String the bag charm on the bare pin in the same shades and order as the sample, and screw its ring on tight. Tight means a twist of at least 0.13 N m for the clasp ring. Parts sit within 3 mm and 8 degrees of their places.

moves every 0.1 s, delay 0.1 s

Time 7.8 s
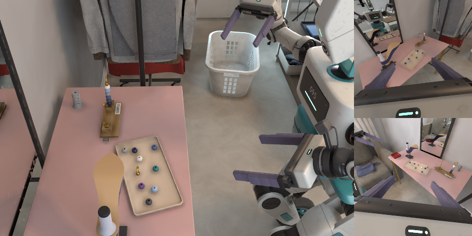C541 R554667547450553431428518567128e608697625 L547669412428548550555495583128e629701357

hold
R500498500 L500498500
R500493500e500493500 L500493500e500493500
R500486500e499486500 L500486500e500486500
R500480500e501479501 L500480500e501479499
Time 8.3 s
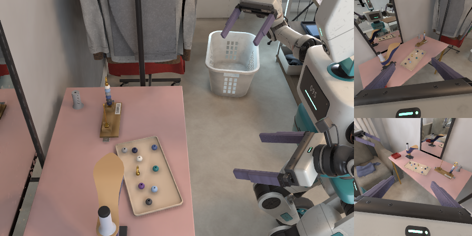C541 R554665547450552431428518567128e608696625 L547667412428548550555495583128e630699356

R500478500e502476502 L500478500e502476499
R500478500e501477501 L500478500e501477499
R500481500e500482500 L500481500e499481500
R500482500e500483500 L500482500e499482500
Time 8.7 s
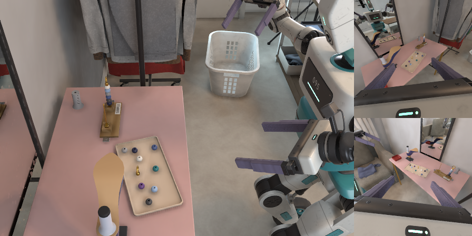C541 R554655547450553431428518567128e608686626 L547657412428548550555495583128e630689356

R500483500e500483500 L500483500e500483500
R500483500e500484500 L500483500e500483500
R500484500e500485499 L500484500e500484501
R500482500e499482499 L500482500e499482501
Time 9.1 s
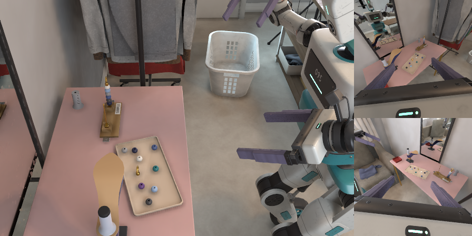C541 R554648547450552431428518567128e608678626 L547650412428548550555495583128e630681356

R500480500e499480500 L500480500e499480500
R500481500e500482500 L500481500e500482500
R500481500e500481500 L500481500e500481500
R500482500e500483500 L500482500e500482500
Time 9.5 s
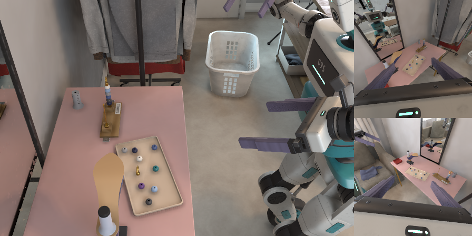C541 R554639547450552431428518567128e608670626 L547641412428548550555495583128e630673356

R500487500e499488498 L500486500e499487502
R500493500e497495497 L500493500e497495503
hold
hold
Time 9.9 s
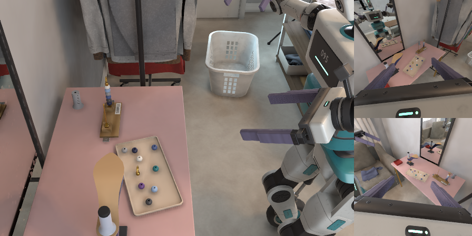C541 R555634547450552431428518567128e607664625 L547637412428548550555495583128e629668357

L500499500
hold
hold
hold
R498500500500500499500
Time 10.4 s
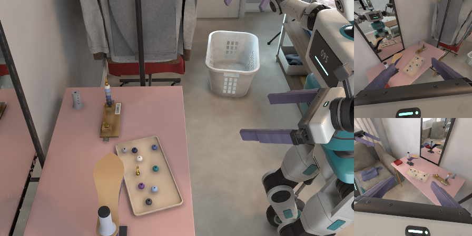C541 R554635547450553431428518567128e607665625 L547637412428548550555495583128e629668357

R496502500499501498500
R493504499498502497500e495504498
R490506499498502496500e494505498
R487508499498503495500e494503498
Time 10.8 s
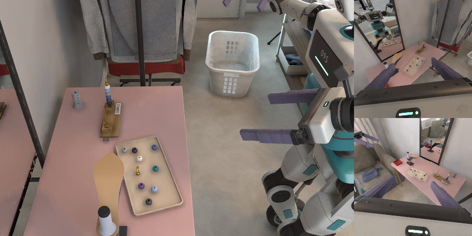C541 R553635547450553431429521567128e607665625 L547636412428548550555495583128e629668357

R485510499498503494500e493503497
R483513498498504493500e491504496
R481515496498504492500e490505496
R480518495498504491500e490504496
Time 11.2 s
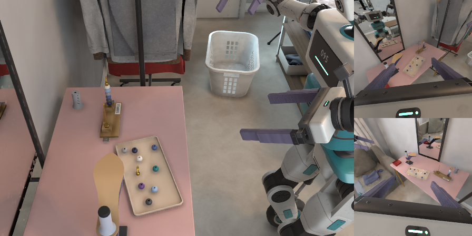C541 R546640546452555432435530570128e603666623 L547636412428548550555495583128e629668357

R479520494498505490500e488504495
R478523492499506490500e485505493
R477525491500506490500e485504493
R477528490501506490500e485503492
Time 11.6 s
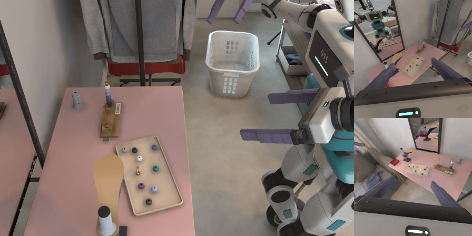C541 R537649543456561433445541573128e598668621 L547636412428548550555495583128e629668357

R478531488502506489500e484502492
R479533487503506489500e484500492
R480535487504506490500e484500491
R481536487505506491500e484499491
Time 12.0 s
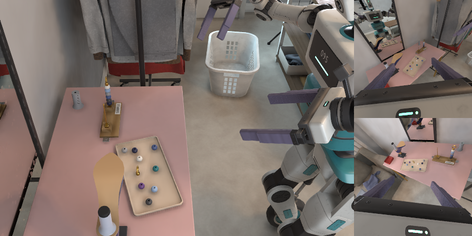C541 R527663538462569439459547579128e591669617 L547637412428548550555495583128e629668357

R483537487507506492500e484498491
R485537489508506493500e483497489
R487537490509505493500e484496490
R488537492509505494500e485493491
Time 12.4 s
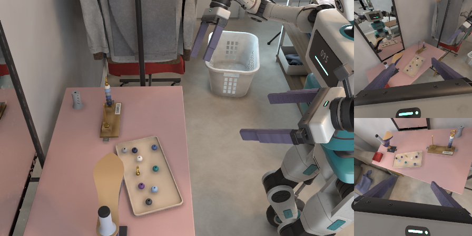C541 R519679532467580450473543586128e583668612 L547636412428548550555495583128e629668357

R489535495510506496500e486492491
R490533498511506497500e486493490
R490531500511505498500e487491491
R491529502511504498500e488491492
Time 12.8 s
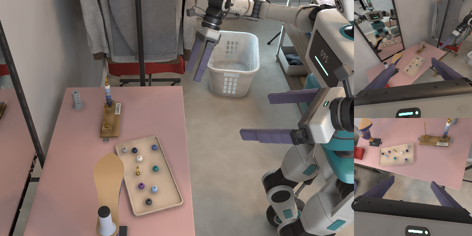C541 R514695530470589466483530594128e576665608 L547636412428548550555495583128e629668357

R492525505510504499500e490490493
R493522506510504500500e491492493
R493520507509504501500e492493493
R494517507508503501500e494494495
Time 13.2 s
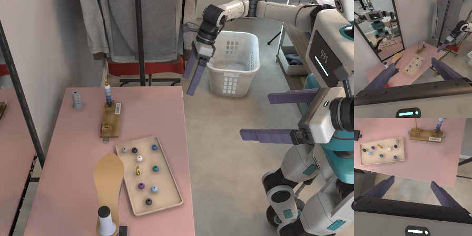C541 R511706532470594482490515598128e571661605 L547636412428548550555495583128e629667357

R494513508507503501500e495494496
R495510507506502501500e496494497
R497508506505501501500e496495496
R498506504504501501500e497497497
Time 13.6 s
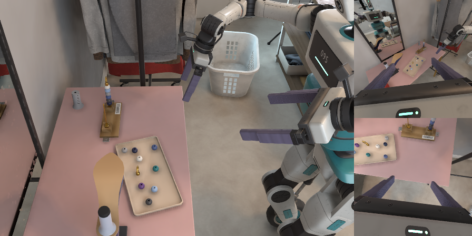C541 R508713535468594494494504600128e569658602 L547636412428548550555495583128e629668357

R498503502
R499501501
hold
hold
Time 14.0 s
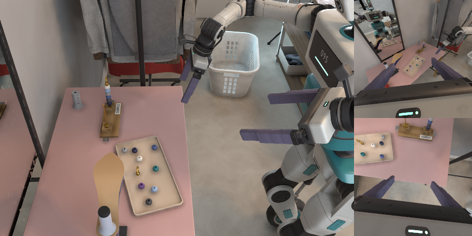C541 R507714536467594498495500600128e568658602 L547636412428548550555495583128e629668357

hold
B502500503
B509500513
B521501530
R498501498 B532501546
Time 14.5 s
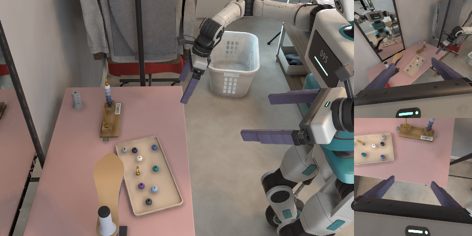C541 R505714534467594497493501600128e565658601 L547636410427548549554496584128e630668356

L498502498 B540502558
R499500499501500500500 L500501499 B544502563
L501500499 B544503564
B540502559
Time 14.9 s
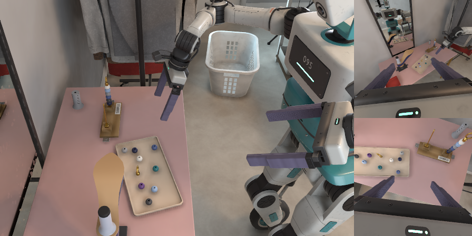C541 R484714507468594492477500597128e532658582 L546636392420548536539495592128e636668353

R501500500 B533502548
B523501533
R501499502 B510500517
R501499503 L500499502
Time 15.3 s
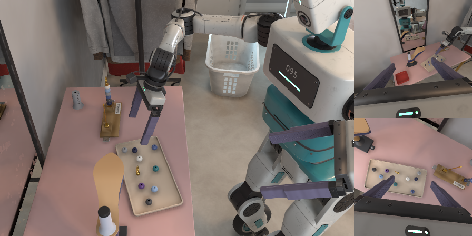C541 R469715479469594488462500593128e505658561 L547637375416548524525495597128e643668350

hold
hold
hold
hold
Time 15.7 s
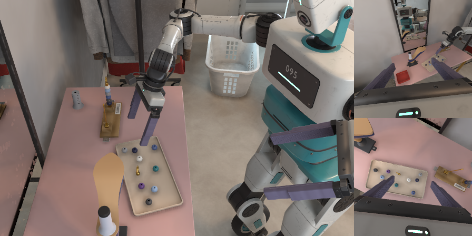C541 R469714479469594487462500592128e505658561 L548636375416548524524495597128e644668350

R500500500
hold
hold
hold
R498507502500500500460
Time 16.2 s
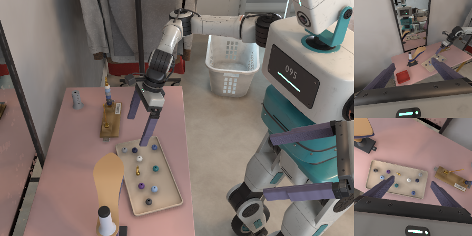C541 R469714479469594487462500592128e504658561 L548636375416548524524495597128e644668350

R495515505500500500460
R491526509500500500460
R490535511500499500500
R490541510500499500460
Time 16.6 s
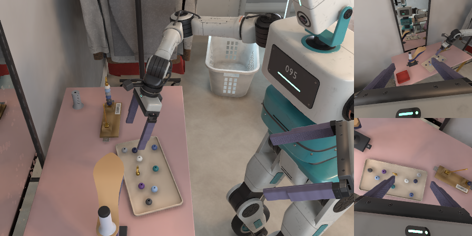C541 R467721481469594488462500592125e505660563 L548636375416548524524495597128e644668350

R492542509500500500460
R496535505499500501460
R499527501499500501469
R500518500
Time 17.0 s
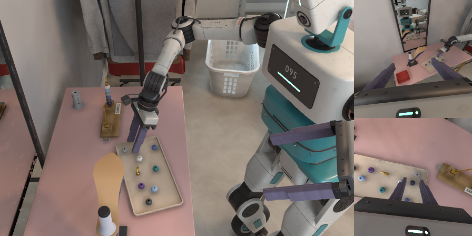C541 R463740485469594487461500592036e508666564 L548636375416548524524495597128e644668350

R500511500
R500505500
hold
hold
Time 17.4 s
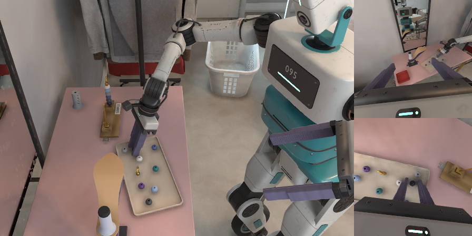C541 R463744485469594487461500592034e508669564 L548636375416548524524495597128e644668350

R500500500
hold
hold
R500500500500500500467
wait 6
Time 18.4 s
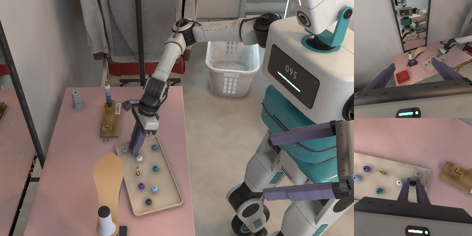C541 R463744485469594487461500592021e508669564 L548636375416548524524495597128e644668350

hold
R500496500
R500487500
R499474500
R498462502
R492455507500503500500e497478504
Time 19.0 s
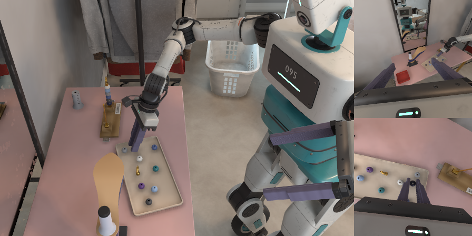C541 R463738485469594487461500592020e508667565 L548636375416548524524495597128e644668350

R483454514500507500500e498478505
R474460522501510499500
R467468528501512499500
R463474531500513500500
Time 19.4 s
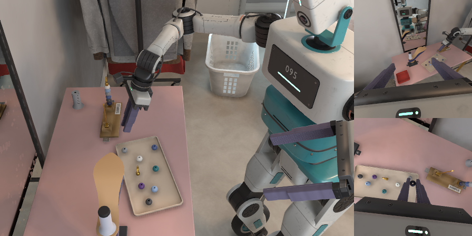C541 R456719491468594490469500595020e507658567 L548636375416548524524495597128e644668350

R462476532500514501500
R462475533500515501500
R462475533500515500500
R468486527501512500500
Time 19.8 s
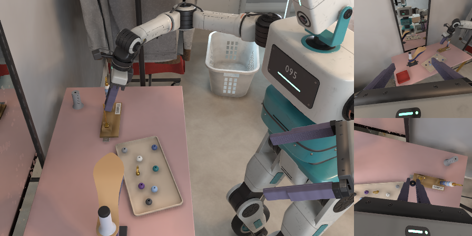C541 R440708505467594496490500600020e507654567 L548636375416548524524495597128e644668350

R479505517501508501500
R489515509
R495514504500501501500
R499509501
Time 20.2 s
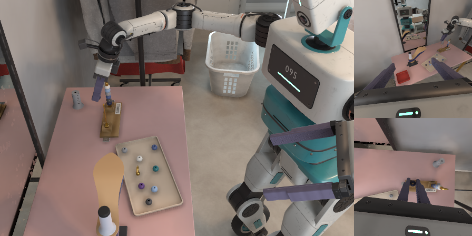C541 R430707513467594501503500600020e505654564 L548636375416548524524495597128e644668350

R500505500
hold
hold
hold
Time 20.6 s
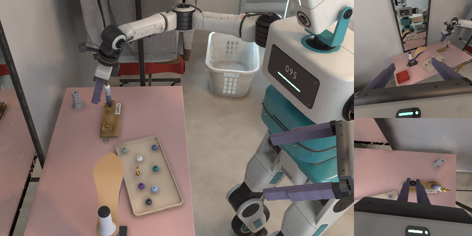C541 R429710514467594501503500600020e506655565 L548636375416548524524495597128e644668350

hold
R507501500
R512503500
R512505500
R509506499
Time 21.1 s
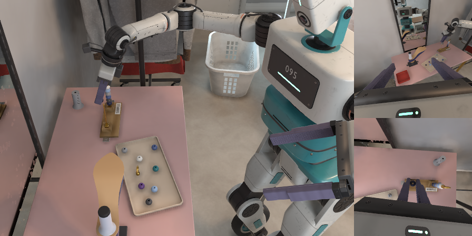C541 R433711514466594501503500600020e507655567 L548636375416548524524495597128e644668350

R504508500
R501509500
R500513500
R500518500
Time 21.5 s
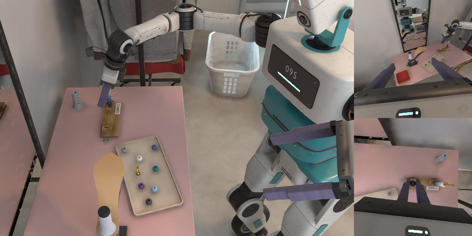C541 R434714513467594501503500600020e507656568 L548636375416548524524495597128e644668350

R500525500
R500532500
R500535500
R500534500500500501500
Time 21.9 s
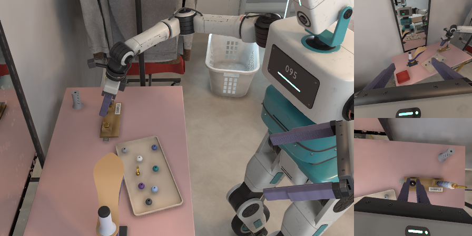C541 R434727514467594501503500600020e508660568 L548636375416548524524495597128e644668350

R500527500
R500519500500500500513
R500510500
hold
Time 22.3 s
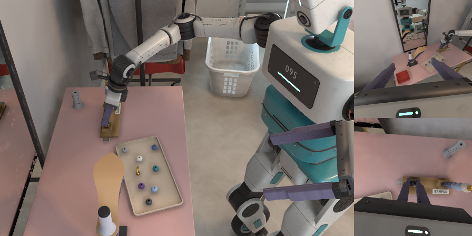C541 R434737514466594501503500600020e508664567 L548636375416548524524495597128e644668350

hold
hold
hold
R500491500e499493501
R500481500
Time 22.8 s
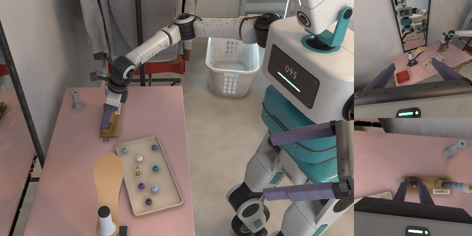C541 R434737513467594501503500600033e508665567 L548636375416548524524495597128e644668350

R500467500
R500456500
R500448499
R502449496500498500500
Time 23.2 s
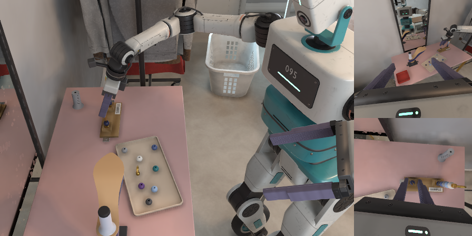C541 R434721513466594501503500600033e508659568 L548636375416548524524495597128e644668350

R510464481500492500500
R518483466500486500500
R522499457501483500500
R524509455500482500500
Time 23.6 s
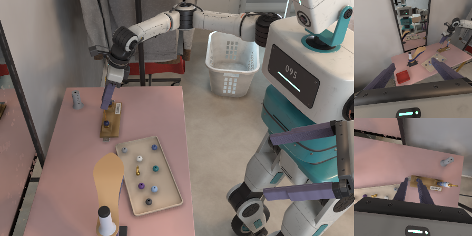C541 R440708503466594496488500599033e507655567 L548636375416548524524495597128e644668350

R525514454500481500500
R524513454500481501500e494503485
R524512454499482500500
R525512454499482500500
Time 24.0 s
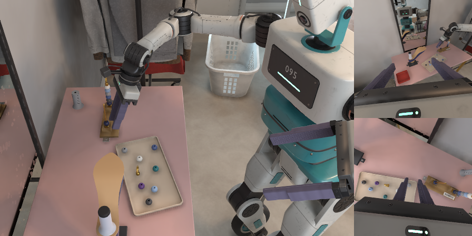C541 R451713483468594487461499592033e504657561 L548636375416548523524495597128e644668350

R525513455499481500500
R525513455500481500500
R525512455500482500500
R525512455499482500500
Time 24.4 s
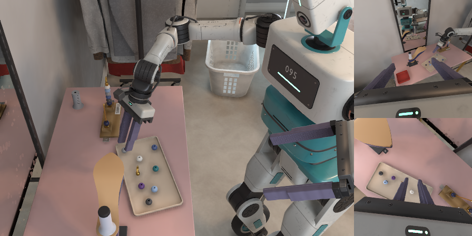C541 R462719463473594478437499577033e502660551 L548636375416548523524495597128e644667350

R525512455499481500500
R525513455499481500500
R525513455499482500500
R524514457499482501500
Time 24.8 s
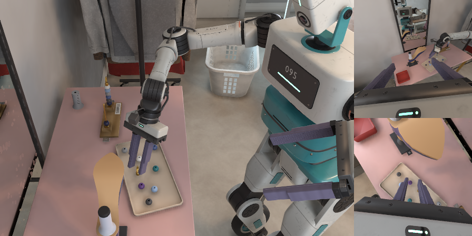C541 R473724443480593471417500556033e500663538 L548636375416548523524495597128e644667350

R520522465499485501500
R515532475499490500500
R508534487500495500500
R502529496500498500500
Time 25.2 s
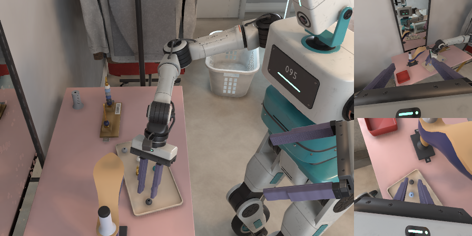C541 R481736429486593467408500539033e501669527 L548636375416548523524495597128e644667350

R500521500
R500513501
R500506500
R499503500
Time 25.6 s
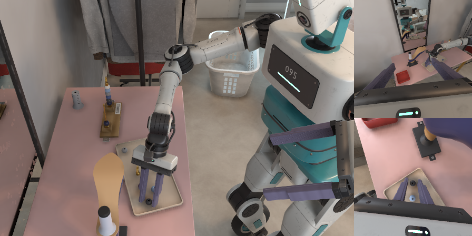C541 R481744429486593467408500538033e503673525 L548636375416548524524495597128e644667350

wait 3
R500499500500500500467
hold
R500500500
hold
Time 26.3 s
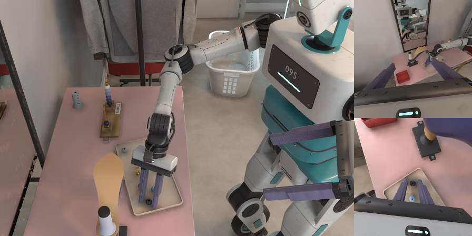C541 R481744429486593467408500538033e503673525 L548636375416548524524495597128e644668350

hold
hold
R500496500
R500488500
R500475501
